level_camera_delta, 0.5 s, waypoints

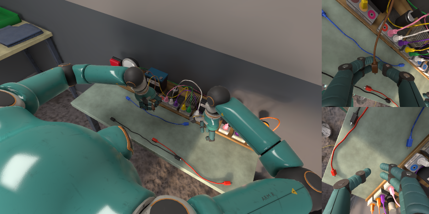R 225 626 375, 9 100 1, -12 0 99, 20, tips 0 -19 145, 12 18 146, -12 18 147. L -10 625 522, 29 93 21, 95 -31 3, 7, tips 0 12 144, 12 -11 145, -12 -13 146. Base. Camera 729, 4 77 64, 100 -5 0

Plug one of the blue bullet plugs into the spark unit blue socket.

R468501521500500500500t500501500i500500500m500499500 L422496533548541478493t500489495i500509496m500511496 B500500500
